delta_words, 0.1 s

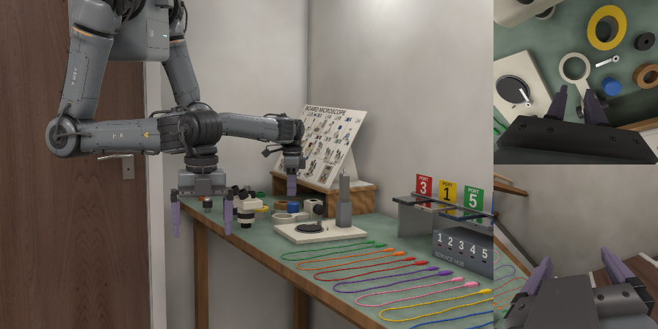R -92 334 1231, 0 100 0, -99 0 -15, 94. L 151 423 2046, 0 100 0, 13 0 99, 33. Base. Camera 528, 0 16 99, 100 0 0

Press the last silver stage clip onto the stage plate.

R right 0 L left 5 away 8 ccw 9 B500500500
